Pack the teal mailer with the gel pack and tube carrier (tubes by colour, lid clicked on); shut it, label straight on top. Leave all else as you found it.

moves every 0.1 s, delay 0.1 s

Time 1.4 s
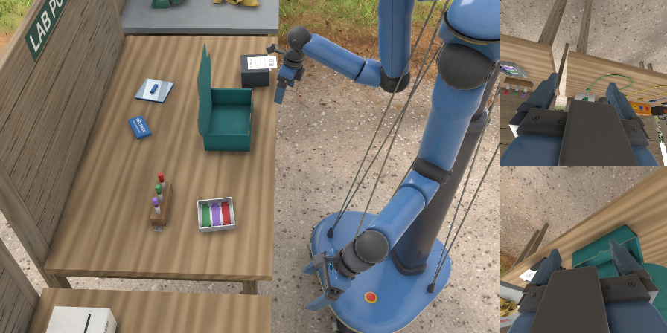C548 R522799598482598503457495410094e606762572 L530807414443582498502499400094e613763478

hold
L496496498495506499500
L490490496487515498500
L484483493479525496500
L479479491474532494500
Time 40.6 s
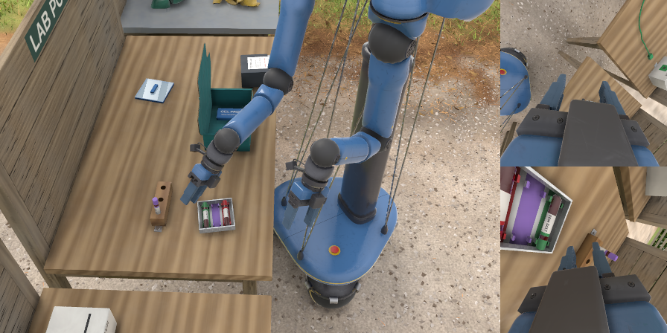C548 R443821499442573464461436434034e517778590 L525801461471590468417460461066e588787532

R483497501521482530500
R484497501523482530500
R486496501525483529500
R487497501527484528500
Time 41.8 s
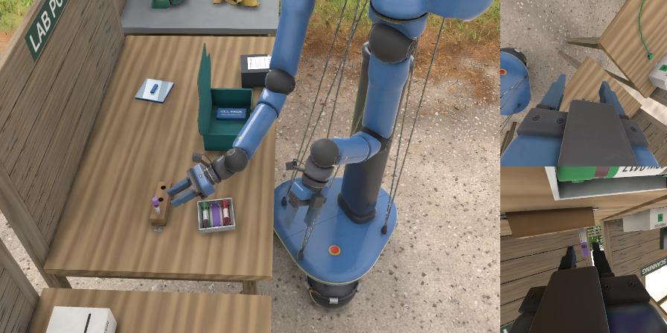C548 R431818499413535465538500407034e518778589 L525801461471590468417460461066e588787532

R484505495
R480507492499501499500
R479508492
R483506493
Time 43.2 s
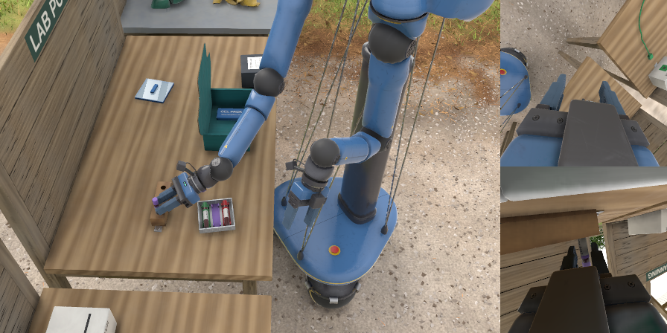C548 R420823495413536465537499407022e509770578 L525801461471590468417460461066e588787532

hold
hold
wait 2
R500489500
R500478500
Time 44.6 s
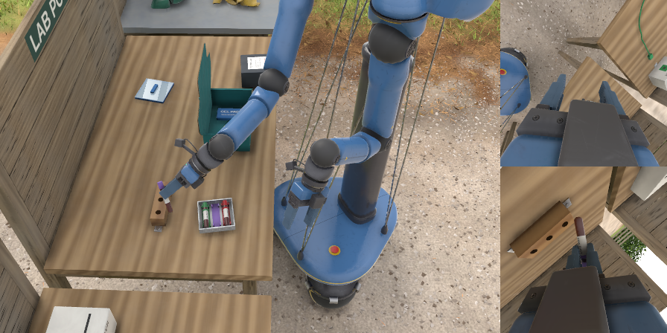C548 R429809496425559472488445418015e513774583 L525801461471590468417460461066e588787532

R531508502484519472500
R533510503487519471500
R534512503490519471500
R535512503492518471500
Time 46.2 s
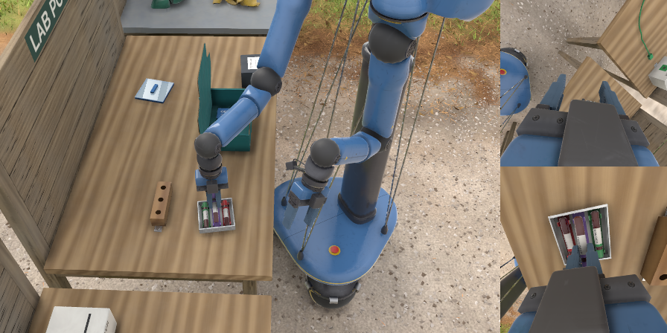C548 R465828500502599485401500489015e506768577 L525801461471590468417460461066e588787532

R500513501500499500500
R500513498499499500500
R500509495497500500500
R501508497492500500500
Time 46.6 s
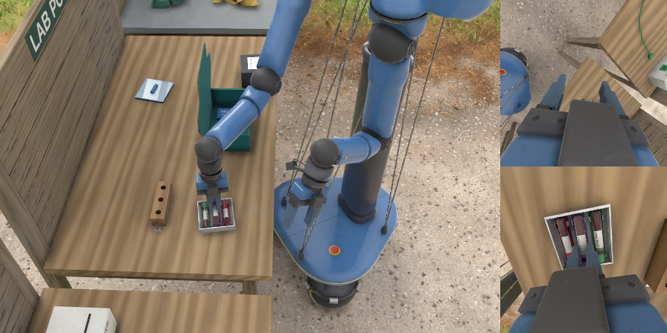C548 R465833499502598483401500488015e506768577 L525801461471590468417460461066e588787532

R500509500487500499500
R500507501487500498500
R500504501490500499510
R500502500495500500505
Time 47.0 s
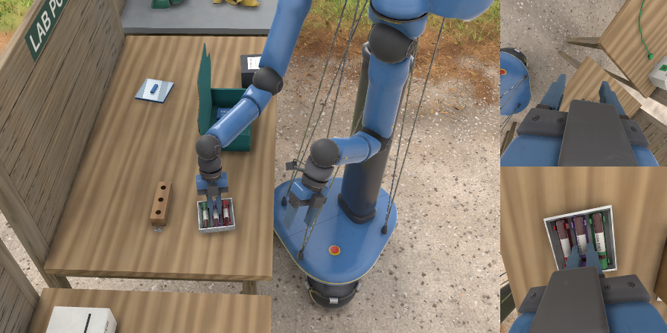C548 R465836500504594467401500488015e508772583 L525801461471590468417460461066e588787532

hold
hold
R500500500
hold
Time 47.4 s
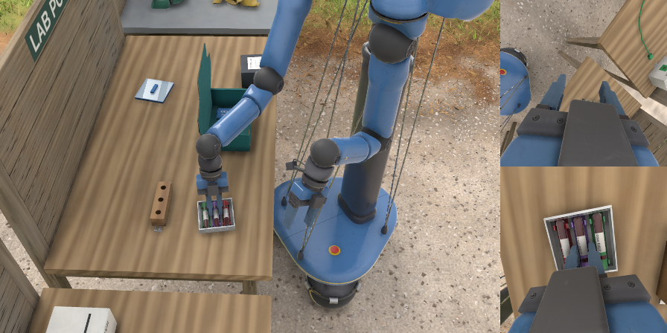C548 R465837499504594465401500488020e509774585 L525801461471590468417460461066e588787532

hold
hold
hold
R501489500499500500500
R500476501499498500500
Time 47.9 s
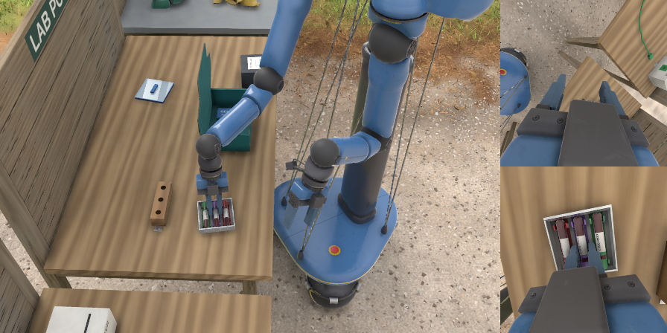C548 R465837500504594465401500488020e509774585 L525801461471590468417460461066e588787532

R494463508499490503500
R487454517499483507520
R478454528501481510500
R471458536504482511500
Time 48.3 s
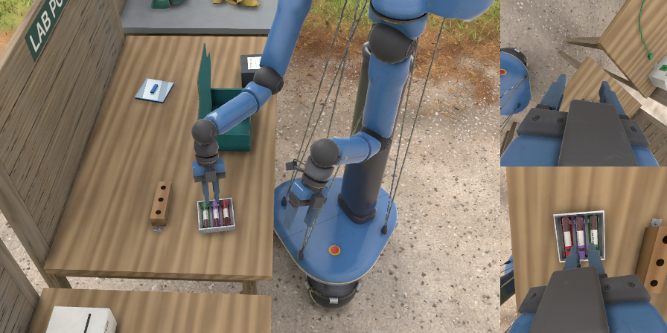C548 R462821503504593464403494475020e508775587 L525801461471590468417460461066e588787532

R467462541506486511500
R465465544506491511500
R466468547505499511500
R467469549503506510500
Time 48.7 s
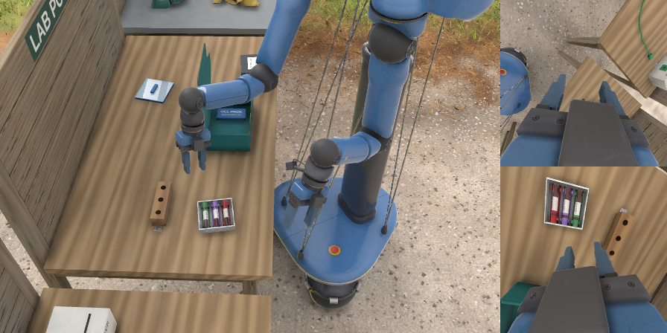C548 R446802523493595470413479454040e503775593 L525801461471590468417460461066e588787532

R468471551502510508500
R469473552501513507500
R471475554499514507500
R473477556497514506500
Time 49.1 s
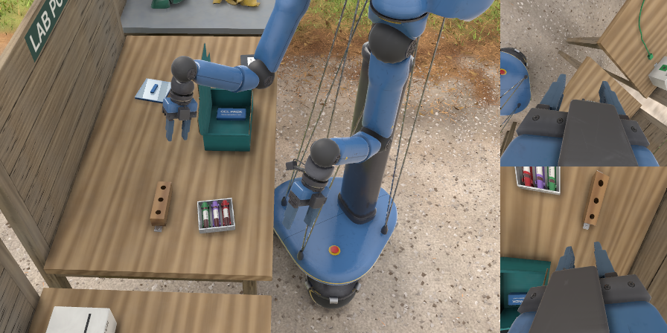C548 R434791542479594474411471466040e502776598 L525801461471590468417460461066e588787532

R477481558495514506500
R482486560494513506500
R487491562493511506500
R491494563492510506500
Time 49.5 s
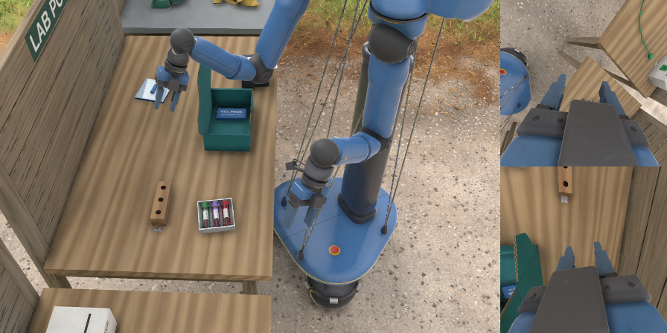C548 R423782568465590473409460487040e502779609 L525801461471590468417460461066e588787532

R493498563492509505500
R494501563492508504500
R494504562492508503500
R493508561492507501500
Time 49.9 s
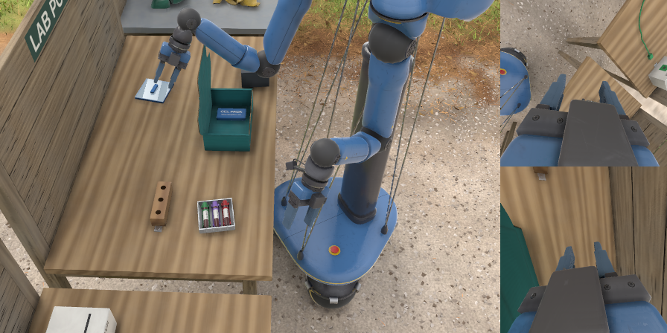C548 R420781596454583467412453505040e508783621 L525801461471590468417460461066e588787532

R490515559492506498500
R487522556492506495500
R483529552494504490500
R480534548496502486500
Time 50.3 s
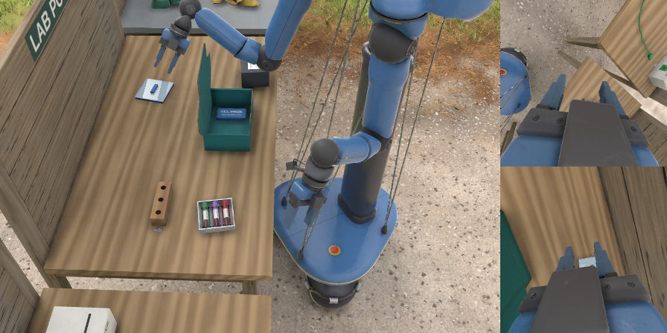C548 R415788622453579461412457520040e509783630 L525801461471590468418460461066e588787532

R479538545499501483500
R479540543500501482500
R481539538501502483500
R483538532503502485500
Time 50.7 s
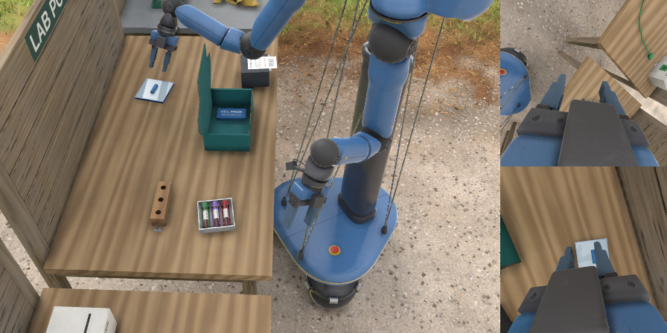C548 R406804643473587458405481523040e494775640 L525801461471590468417460461066e588787532

R485533526504502487500
R487527521504502490500
R492516513504501495500
hold
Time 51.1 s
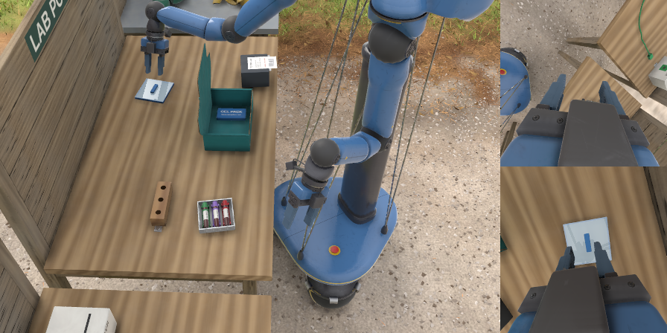C548 R399819655489592462403499525040e480763647 L525801461471590468417460461066e588787532

R500500499501500500500
hold
hold
R499508497
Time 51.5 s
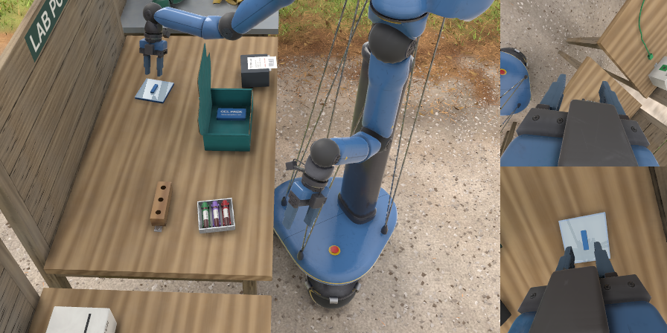C548 R399821656490593463403500526040e478762647 L525801461471590468417460461066e588787532

R497519493501501500500
R497524491
R497525490
R497521491
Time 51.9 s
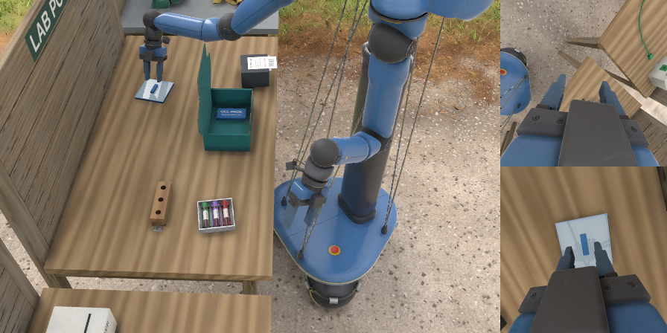C548 R398829653490593464404500526040e477762646 L525801461471590468417460461066e588787532

R498515494
R499508497
hold
hold
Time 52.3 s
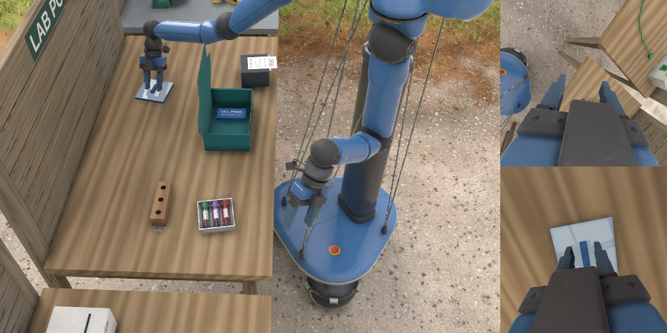C548 R397835650490593464404500526040e476760645 L525801461471590468417460461066e588787532

R501500500500500500468
hold
hold
hold
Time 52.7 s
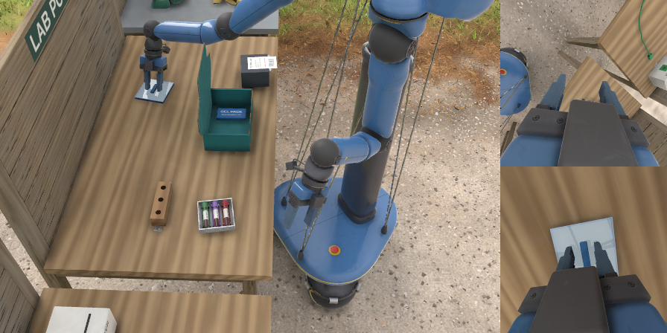C548 R397835650490593464404500526040e476761645 L525801461471590468417460461066e588787532

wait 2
R500499500
hold
R500499500500500500495
hold
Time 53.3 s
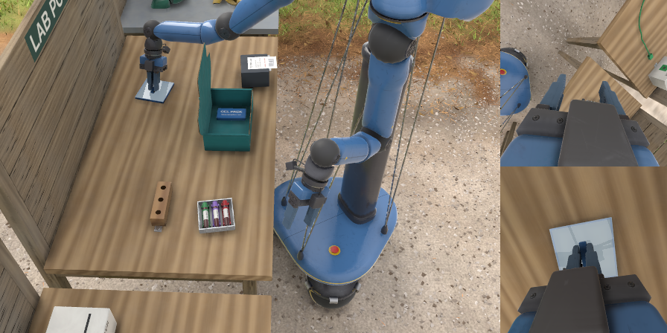C548 R397835650490593464404500526013e476761645 L525801461471590468417460461066e588787532

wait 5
R500489500
R500478499500497500500
R500474492500482499500
R499476483500467499500
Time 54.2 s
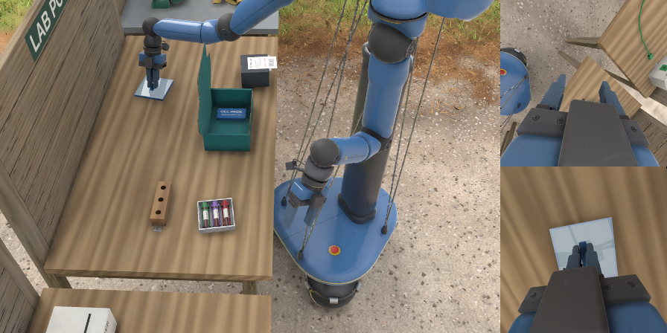C548 R397830650491593464403500525013e477762645 L525801461471590468417460461066e588787532

R497480473500460499500
R498485465499458500500
R500488454499458500500
R502490445500459500500
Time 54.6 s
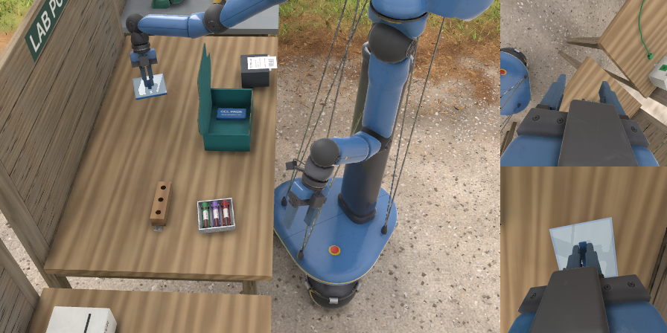C548 R396821639512593465405500468013e465750641 L525801461471590468417460461066e588787532

R505492440500463500500
R507494439500468501500
R510495439500472501500
R512496439500476500500
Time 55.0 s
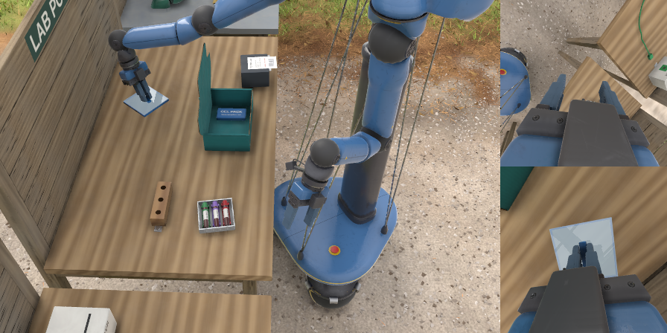C548 R399818610530593479442500419013e459744621 L525801461471590468417460461066e588787532

R513496440500479499500
R514496440499482500500
R516496440499485500500
R519496440500487500500
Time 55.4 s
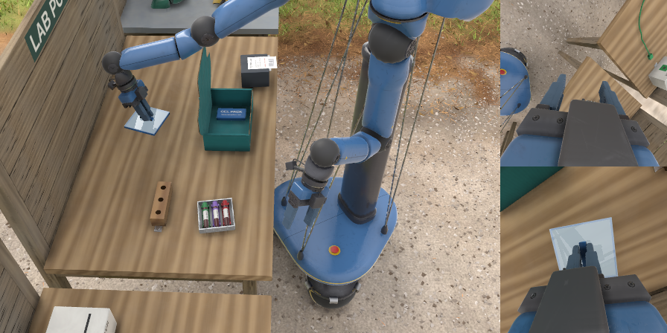C548 R404816586535593488467500406013e460743609 L525801461471590468417460461066e588787532

R521495440500489500500
R523496441499491500500
R524496442499495500500
R526496443500498500500
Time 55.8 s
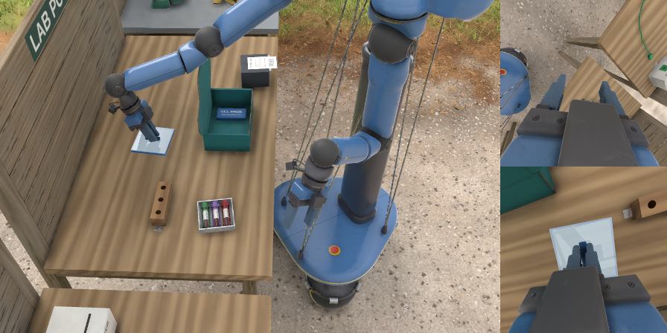C548 R415815556537593495485500401013e465741590 L525801461471590468417460461066e588787532

R529497443500502500500
R532498444500506500500
R535499446500512500500
R537500447500519500500
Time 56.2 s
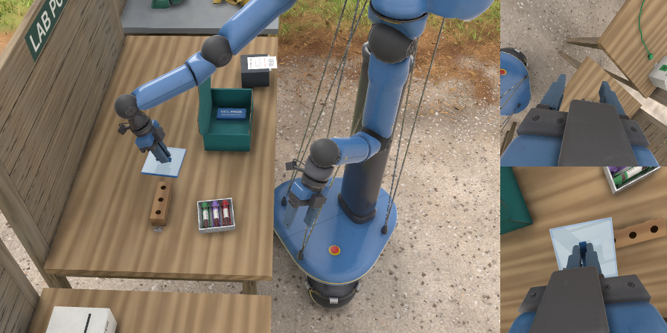C548 R426814534536593494482501402013e470742581 L525801461471590468417460461066e588787532

R539502451499528500500
R540502456499535500500
R539503462499539500500
R537502467499541500500
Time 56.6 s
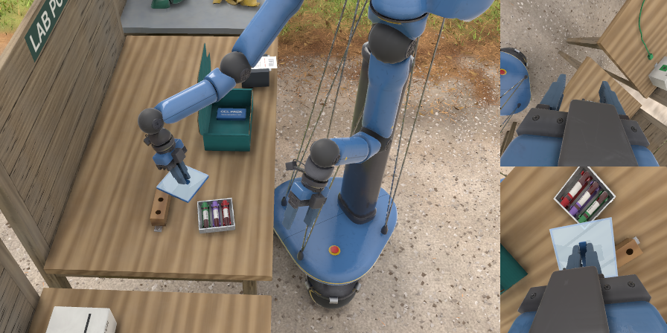C548 R444814512530593480445500416013e485756578 L525801461471590468417460461066e588787532

R535502471499542499500
R533502473500540499500
R528501478500534500500
R521501485499527500500
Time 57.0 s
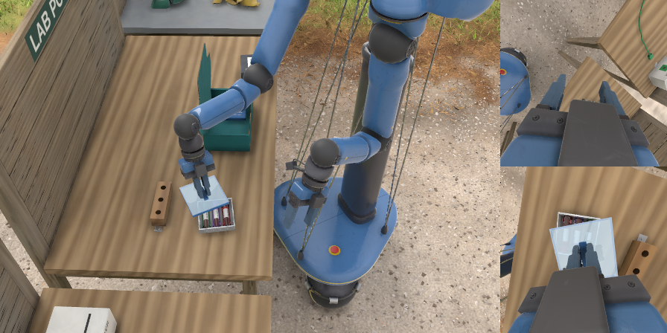C548 R461816498511593465405500470013e505770581 L525801461471590468417460461066e588787532

R511501492499515499500
R503500498500505499500
hold
hold
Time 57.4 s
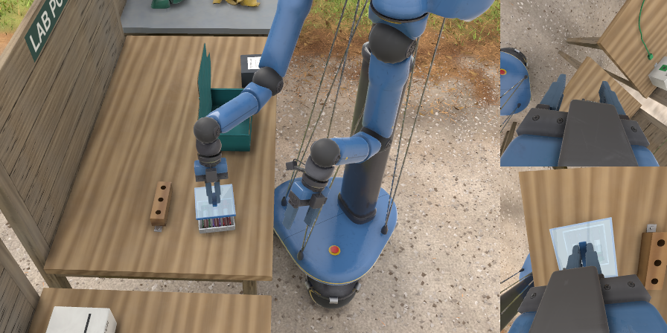C548 R465816495504593463401500489013e508772582 L525801461471590468417460461066e588787532

R499511500
R500522499500499500500
R500525499
R499524500
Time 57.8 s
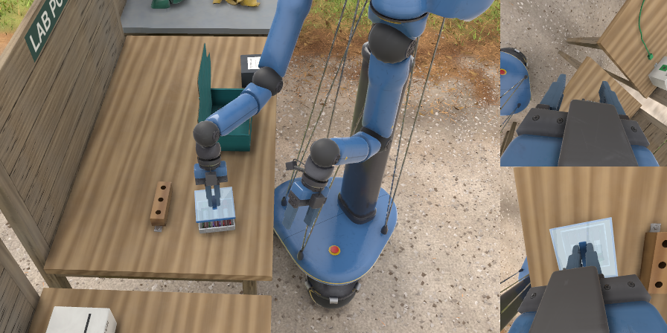C548 R465821495505593463401501488013e508772582 L525801461471590468417460461066e588787532

R500519500
R500513500
R500509500
R500508500
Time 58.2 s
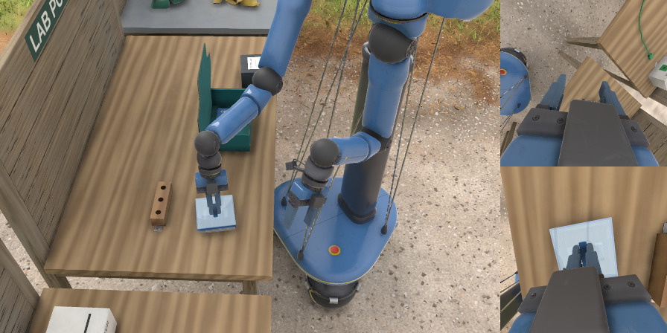C548 R465830494505593463401500488013e508772582 L525801461471590468417460461066e588787532

R500508500
R500509501
R500513501
R501516501
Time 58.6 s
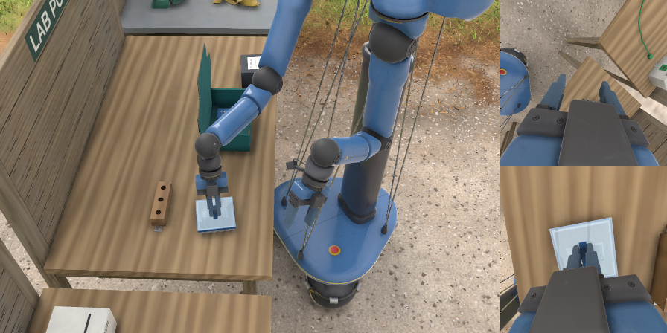C548 R465831494505593463401500488013e507771581 L525800461471590468418459461066e588787532

R500516501501500500500
hold
hold
R500504501
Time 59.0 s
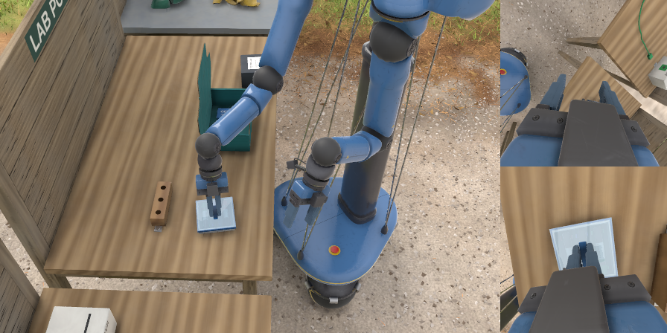C548 R465832494504592462401500488013e507771582 L526800462471590468418459461066e588787532

R501491502501501500500
R502472506501507500500
R504456512500514500500
R509459529500521500500
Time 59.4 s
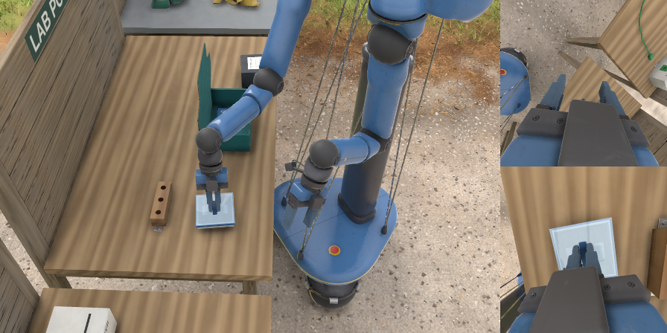C548 R465824496501593463400500496013e509773583 L524801460471590468417460460066e588787532

R514466543500526500500
R516475551500527500500
R516481553500526499500
R516485555500526499500
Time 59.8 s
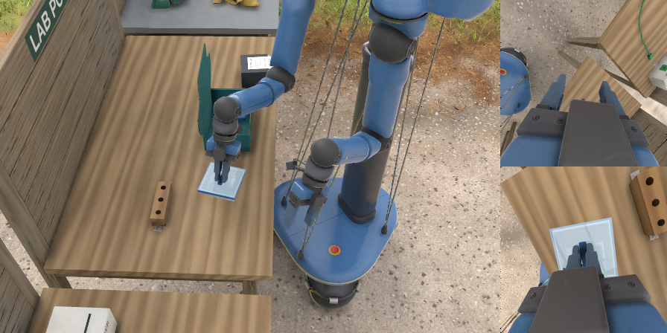C548 R471810515487593465406500533013e519781597 L525801461471590468417460461066e588787532

R515487556501526500500
R515489557501526500500
R514490558500527500500
R509491560500528500500
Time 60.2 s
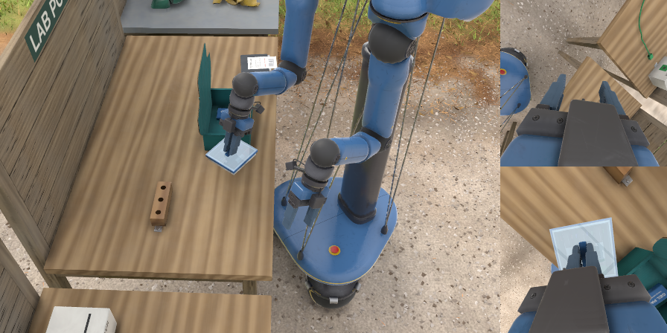C548 R477805539475593472426500567013e530786613 L525801461471590468417460461066e588787532

R505493561501530499500
R500496561501531499500
R494499561500531500500
R487503560500530501500
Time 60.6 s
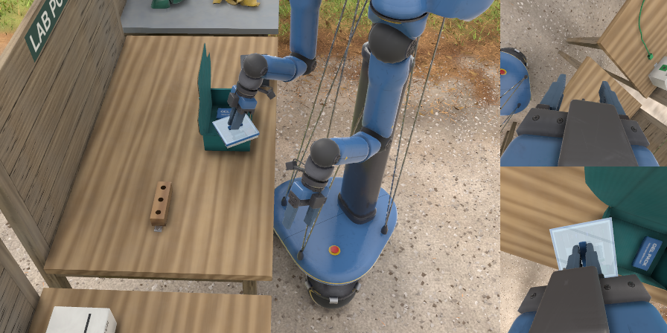C548 R478803569465593487468501595013e542787631 L525801461471590468417460461066e588787532

R484506557501528500500
R485507547501523500500
R487507534501517501500
R493504518501509501500
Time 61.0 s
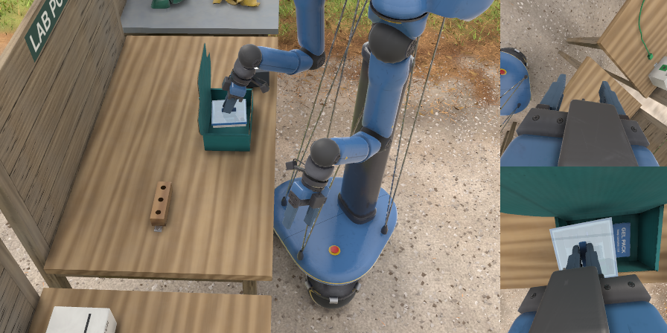C548 R472805588463593499500501600013e548786634 L525801461471590468417460461066e588787532

R498501506
hold
hold
R500512500
R500525500499500499500
